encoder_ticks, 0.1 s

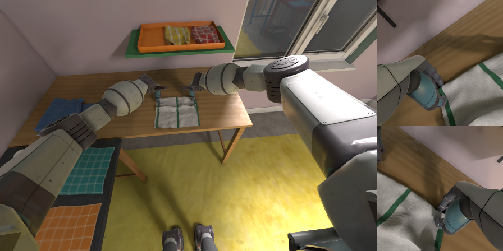R joints 86 20 -115 59 55 -36 68, 879 -113 19, -2 0 -100, 100 0 -2, 10, tips 22 44 151, 29 72 153, 6 78 153. L joints 65 22 -69 56 37 -49 43, 892 140 21, -2 -1 -100, -100 0 2, 27, tips 22 -35 153, 30 -82 155, 6 -83 155. Torso joints 559. Base. Head -6 54. Camera 111 -7 749, 58 -6 -81, -10 -100 0
3024,2280,739,2715,2676,1642,2818,10,22,44,151,29,72,153,6,78,153,2790,2297,1266,2686,2464,1490,2532,27,22,-35,153,30,-82,155,6,-83,155,559,0,0,2048,1984,2668

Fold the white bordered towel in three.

3024,2278,739,2710,2678,1643,2815,20,22,37,153,29,77,154,6,80,154,2790,2296,1265,2683,2460,1495,2533,23,22,-38,152,30,-80,154,6,-81,155,558,0,0,2048,1984,2668
